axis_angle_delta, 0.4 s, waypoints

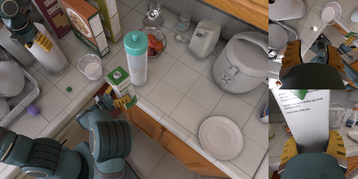R 443 228 1105, 100 1 1, 1 -98 18, 63. L 281 510 1293, 0 0 -100, 57 -82 0, 60. Camera 310 -79 1845, 22 34 -91, 77 -63 -5

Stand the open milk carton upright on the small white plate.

right position: 2.4 -7.7 0.6; rotation: 0.97 0.03 -0.23 10.4; gripper: 5.4
left position: -0.1 0.0 -0.1; gripper: 5.8
